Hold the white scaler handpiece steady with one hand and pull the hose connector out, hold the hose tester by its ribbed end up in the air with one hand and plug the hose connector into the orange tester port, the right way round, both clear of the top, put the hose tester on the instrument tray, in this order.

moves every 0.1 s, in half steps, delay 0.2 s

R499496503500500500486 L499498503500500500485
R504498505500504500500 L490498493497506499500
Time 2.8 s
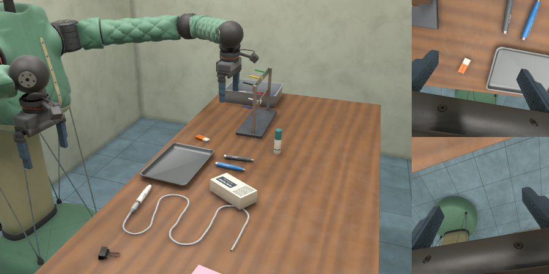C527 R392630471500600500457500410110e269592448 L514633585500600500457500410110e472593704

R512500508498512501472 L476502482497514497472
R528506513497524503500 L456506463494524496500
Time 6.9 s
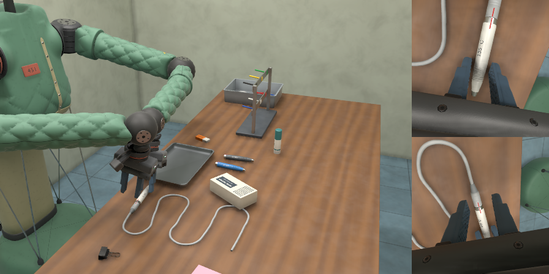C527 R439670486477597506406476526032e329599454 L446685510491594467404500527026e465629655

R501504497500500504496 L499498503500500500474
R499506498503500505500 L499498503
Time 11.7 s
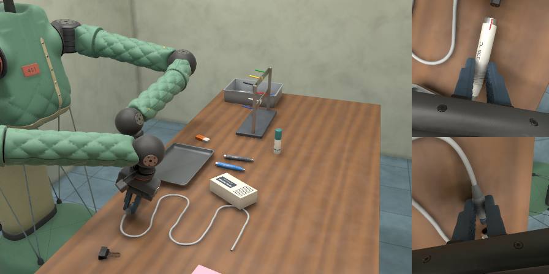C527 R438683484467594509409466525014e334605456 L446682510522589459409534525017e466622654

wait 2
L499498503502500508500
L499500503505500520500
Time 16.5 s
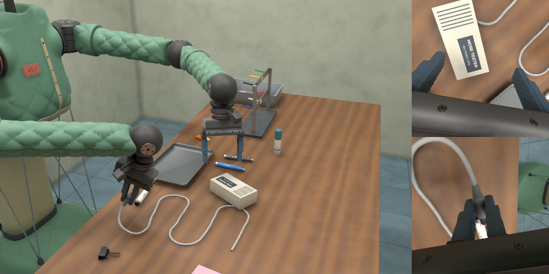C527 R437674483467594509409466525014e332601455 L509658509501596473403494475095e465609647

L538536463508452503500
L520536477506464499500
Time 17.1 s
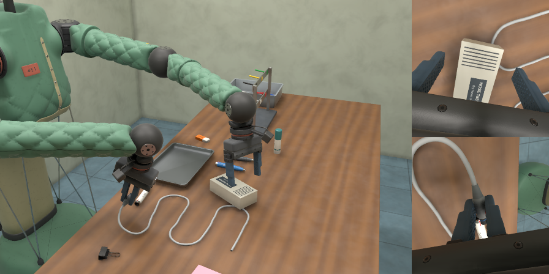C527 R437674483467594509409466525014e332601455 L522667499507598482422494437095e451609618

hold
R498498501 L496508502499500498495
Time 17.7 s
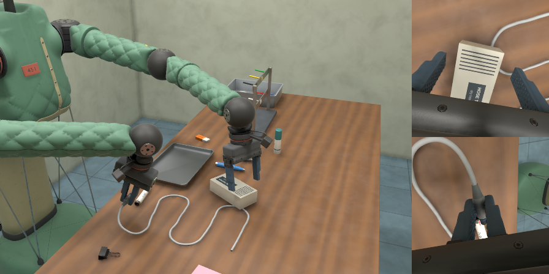C527 R437674483467594509409466525014e332601455 L522671497508598482423495437083e450610617

L496540500
L497526503
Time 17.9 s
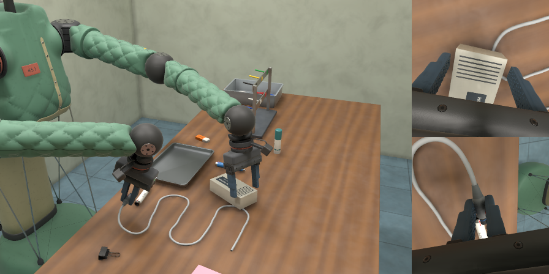C527 R437674483467594509409466525014e332601455 L522677496509598482423495437080e448613614

L495516504
L492504506
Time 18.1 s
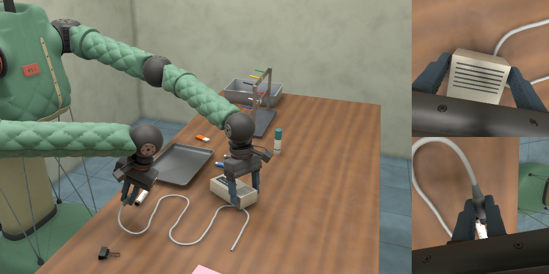C527 R437674483467594509409466525014e332601455 L523682496509598482423495437080e446616612

hold
hold
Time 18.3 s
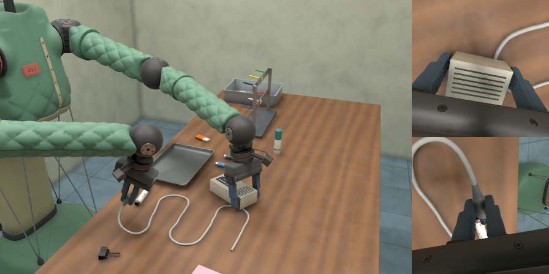C527 R437674483467594509409466525014e332601455 L523684495509598482423495437080e444617609

hold
L493494510498500501460
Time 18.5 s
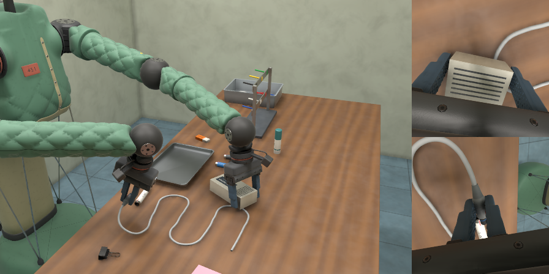C527 R437674483467594509409466525014e332601455 L523684495509598482423495437080e444617609

L492494510498500501460
L492494510499500498460
L492494510499500498490
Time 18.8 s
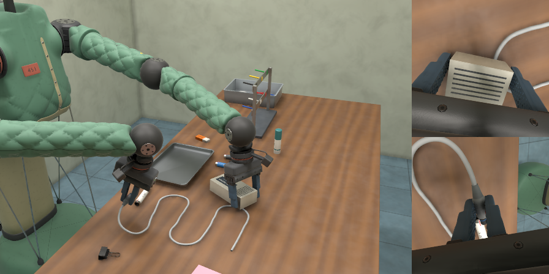C527 R437674483467594509409466525014e332601455 L523684495509598482423495437079e444617609

L493494508500500500490
L493494508500500500490
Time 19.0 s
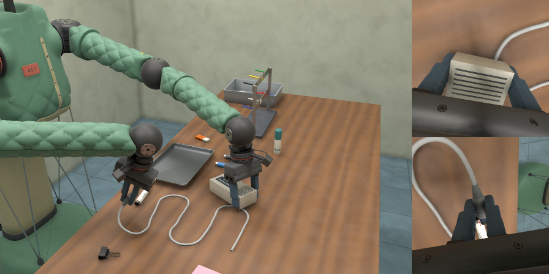C527 R437674483467594509409466525014e332601455 L523684495509598482423495437070e445617610

hold
R499496503
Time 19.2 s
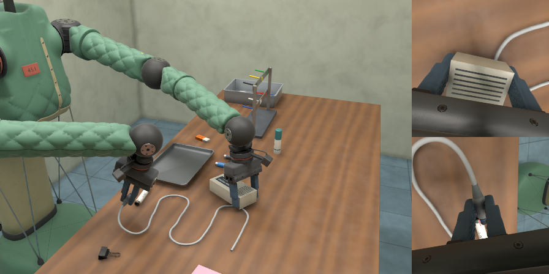C527 R437674483467594509409466525014e332601455 L523684495509598482423495437070e444617610

hold
hold
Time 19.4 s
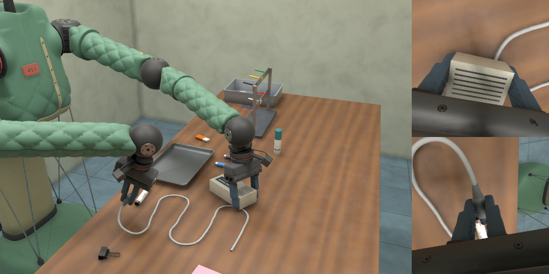C527 R437674483467594509409466525014e332601455 L523684495509598482423495437070e444617610

hold
hold
hold
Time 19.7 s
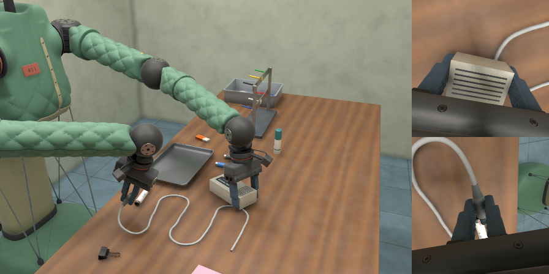C527 R437674483467594509409466525014e332601455 L523684495509598482422495437070e444617610

L492492512
hold
hold
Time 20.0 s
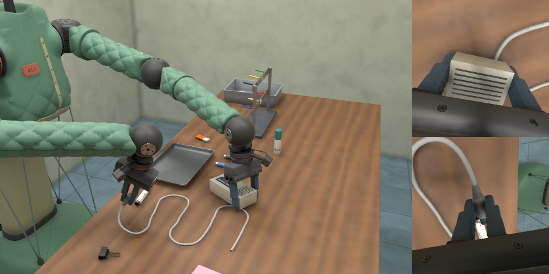C527 R437674483467594509409466525014e332601455 L523684495509598482423495437070e444617610

hold
R502488499499498498500 L487482510
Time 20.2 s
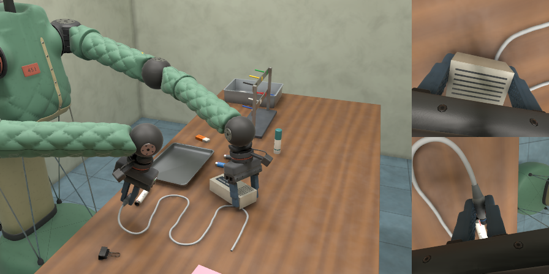C527 R437674483467594509409466525014e332601455 L523684496509598482423495437070e445617611

R506478495 L482468513502504499500
R515462491497494495500 L473456522505512497500e504482505
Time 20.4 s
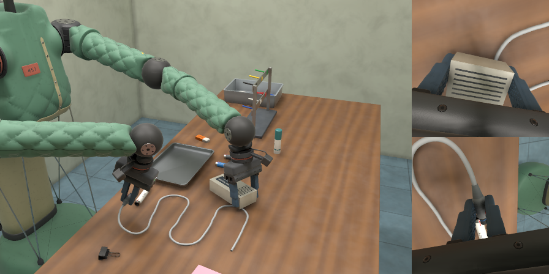C527 R437674483467594509409466525014e332601455 L523684495509598482423495437070e445617611

R522452485497490493500 L462452528510522493500
R525446482497490493500e522480510 L457458535514532491500
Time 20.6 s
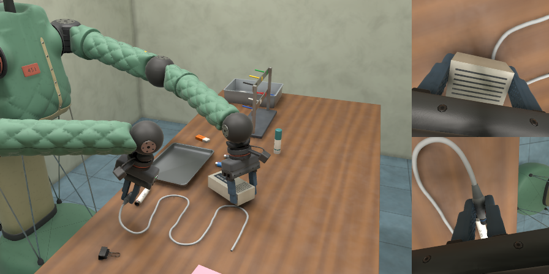C527 R439671482468594508409467523014e332600455 L521680496510598482421497439070e448617615

R530444479496488491500 L449468537520538491500
R534444478495488489500 L440478541521542488500
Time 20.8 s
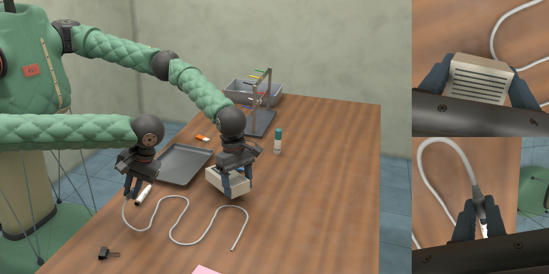C527 R441666480470595506407470520014e332598455 L517675500512598485416502446070e453613622

R535448480496488491500 L436478543521544488500e513486523
R538448482495486489500 L433482551524544489500e513480523
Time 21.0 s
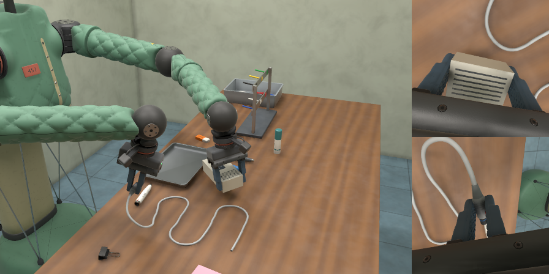C527 R445660477474596503405473516014e334595456 L511673504514599490409509460070e456611627

R542448485494484487500 L427482552524544489500e511480524
R543452489494484487500 L425484552523544487500e511486524
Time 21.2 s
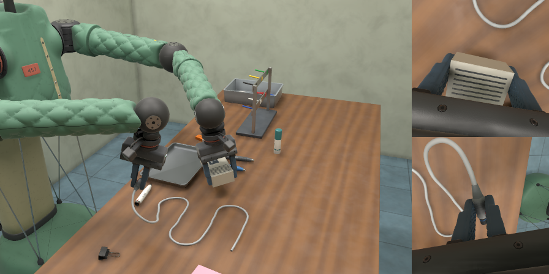C527 R449655475477597501403477512014e335592456 L504672508518598495404516477070e459608633

R548452495496482486500 L423482553521544488500e511478524
R548464509495480485500 L423488553524544489500e508482518
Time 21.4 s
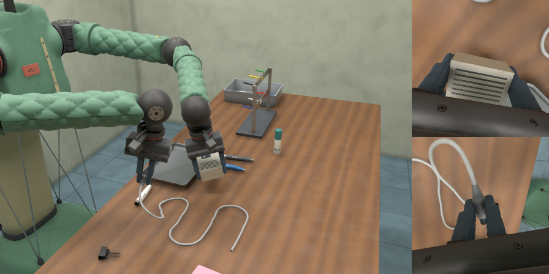C527 R454650473482598498402482507014e337590457 L496670514522597500403522494070e462605638

R549464521492480484500 L424484551523544487500e505474515
R544472537492482484500 L422486550523544487500
